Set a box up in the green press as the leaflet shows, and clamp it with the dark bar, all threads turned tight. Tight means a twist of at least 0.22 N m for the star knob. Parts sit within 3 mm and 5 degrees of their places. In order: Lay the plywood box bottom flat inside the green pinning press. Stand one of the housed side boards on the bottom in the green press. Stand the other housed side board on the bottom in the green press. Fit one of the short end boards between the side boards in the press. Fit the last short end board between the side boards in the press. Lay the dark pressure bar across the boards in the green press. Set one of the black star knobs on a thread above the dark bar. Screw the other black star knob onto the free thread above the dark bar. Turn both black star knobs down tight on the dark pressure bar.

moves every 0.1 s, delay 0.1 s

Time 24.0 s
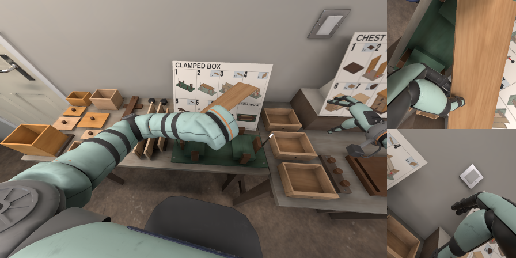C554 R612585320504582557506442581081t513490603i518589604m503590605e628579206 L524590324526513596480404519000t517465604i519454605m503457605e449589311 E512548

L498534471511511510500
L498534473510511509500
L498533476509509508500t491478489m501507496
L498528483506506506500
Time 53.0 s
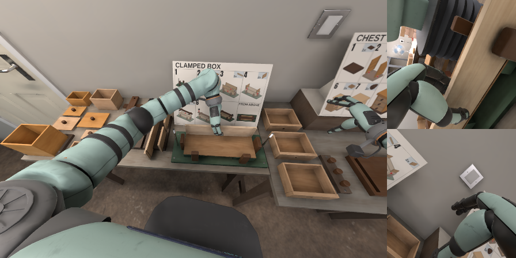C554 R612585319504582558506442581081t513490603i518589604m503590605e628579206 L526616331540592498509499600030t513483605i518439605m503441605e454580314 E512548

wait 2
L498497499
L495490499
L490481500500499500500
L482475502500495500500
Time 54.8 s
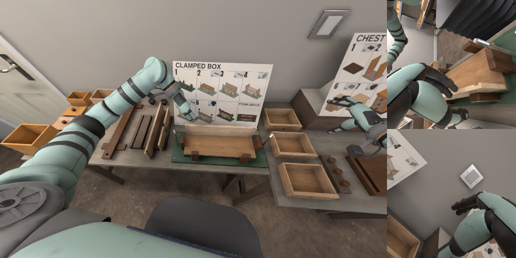C554 R612585319504582558506442581081t513490603i518589604m503590605e628579206 L492602339531592524440499580031t513482605i518439605m503440606e411582306 E512548

L473498502500483500500
L473499500499483500500
L473500499499483500500
L472501499500482500500
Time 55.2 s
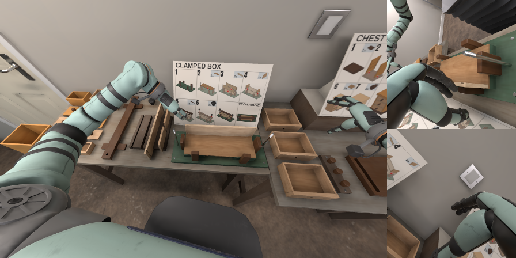C554 R612585320504582558506442581081t513490603i518589604m503590605e629579206 L480602341524592530421500562031t513482605i518439605m503440606e399582298 E512548

L471502497500482500500e477503477
L471504495500483501500
L470505493499483501500
L470506492499482500500
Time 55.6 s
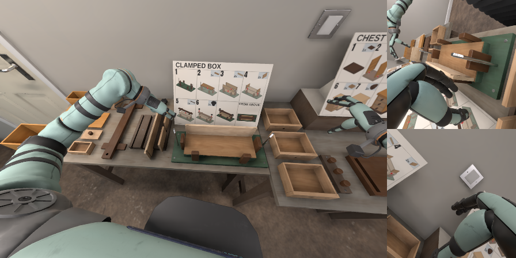C555 R612584319504582558506442581081t513490603i518589604m503590605e629579206 L469603340515592535409499541031t513482605i518439605m503440606e391583290 E512548

L470507492500483500500
L472512495500484500500
L475517498500485500500
L484518502500491501500e498511484
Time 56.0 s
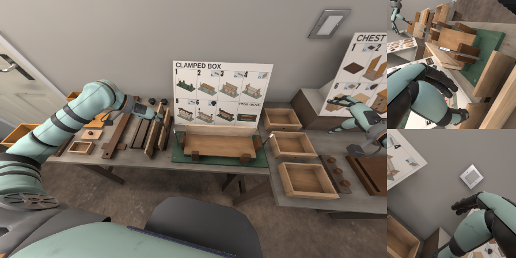C554 R612584320504582558506442581081t513490603i518589604m503590605e629579206 L454608338505593537401500513031t513482605i518439605m503440606e380583274 E512548

L494516504500496501500
L499509503
L500502500
hold
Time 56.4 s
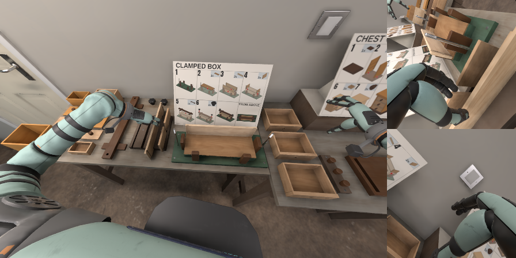C554 R612585320504582557506442582081t513490603i518589604m503590605e629579206 L452614339502593537400500507031t513482605i518439605m503440606e381586273 E512548

hold
hold
hold
hold
L501499500
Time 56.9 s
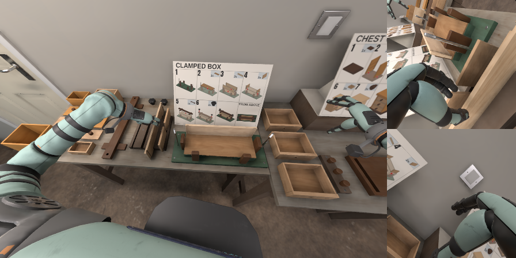C554 R612585320504582557506442582081t513490603i518589604m503590605e629579206 L451615339502593538400499507031t513482605i518439605m503440606e381586273 E512548

hold
L500498499
hold
hold
L500511503t500494500i500505500m500506500
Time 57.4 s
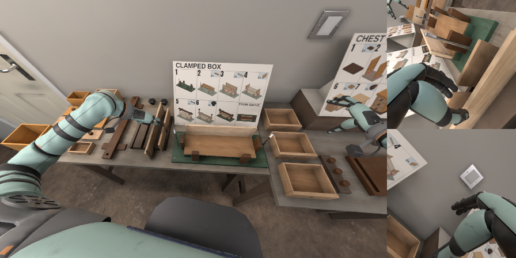C554 R612585320504582557506442581081t513490603i518589604m503590605e629579206 L452614339502593538400499507031t513482605i518439605m503440606e381586273 E512548

L500522507
L500525509500501499500t500494500i500506500m500506500
L500522508t500495500i500506500m500506500
L500512503t500496500i500506500m500506500
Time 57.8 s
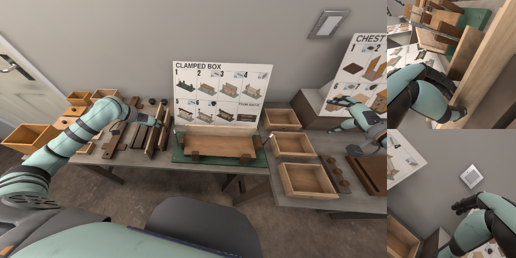C554 R612585320504582557506442582081t513490603i518589604m503590605e629579206 L452625343503593537400500508018t513476605i518445606m503447606e385592273 E512548

L500502500t500495500i500506500m500506500
L499499499t500495500i500506500m500506500
Lt500495500i500506500m500506500
Lt500498500i500506500
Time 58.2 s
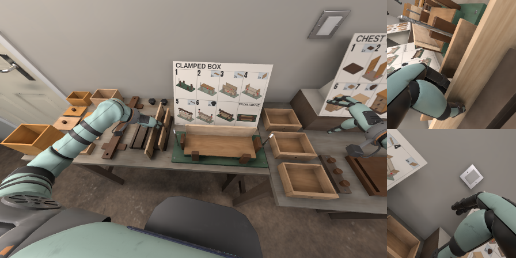C554 R612585320504582558506442581081t513490603i518589604m503590605e629579206 L452626343503593537400500508008t513472605i518451606m503452606e385593273 E512548

Lt500498499m500502499
Lt501492497i499504498m500503498
Lt501486495i499506496m500504497
Lt502483494i499508496m500505497
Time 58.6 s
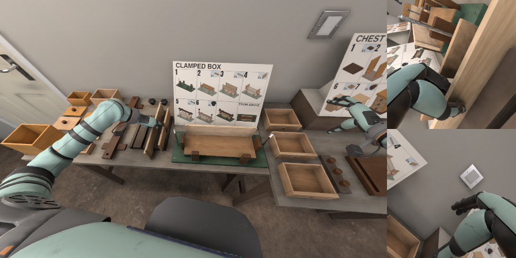C554 R612585320504582557506442582081t513490603i518589604m503590605e629579206 L452626343503593537400500508005t513472605i518454606m503454606e385593273 E512548

hold
L500496499t501485495
L500487499
L500477500499499500500
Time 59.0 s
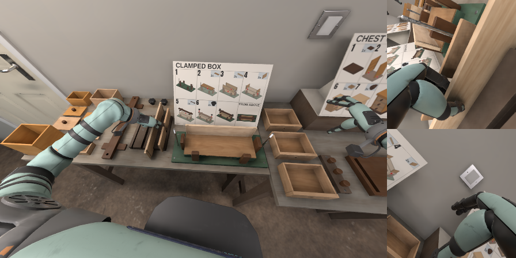C554 R612585320504582557506442581081t513490603i518589604m503590605e629579206 L452625343503593537400500508004t513471604i518454605m503454605e385593273 E512548

L501464500e494483511
L501454499500498500500e493478512
L504454499500493500500
L508459499500487500500
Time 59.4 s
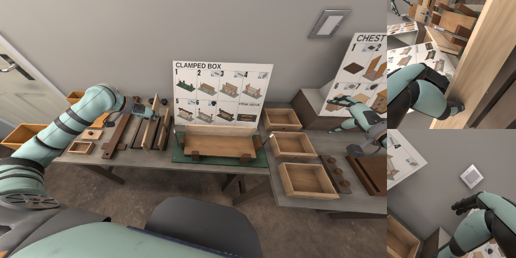C554 R612585320504582557506442582081t513490603i518589604m503590605e629579206 L452609343501593537400500504004t513470604i518454605m503454605e382585277 E512548

L510467499500484500500
L511473500500483500500
L511477500500482500500
L511478499500482500500
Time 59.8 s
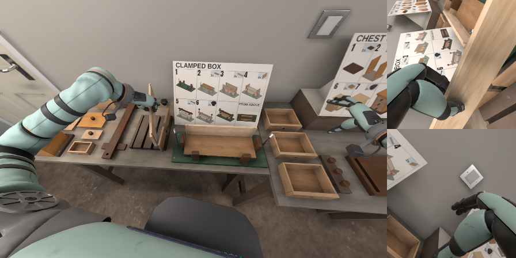C554 R612585320504582557506442581081t513490603i518589604m503590605e629579206 L457595343492593536402499479004t513470604i518454605m503454605e381575282 E512548

L512478499500482499500
L512478499500482499500e511488520
L515480498500482499500
L520483497500482500500
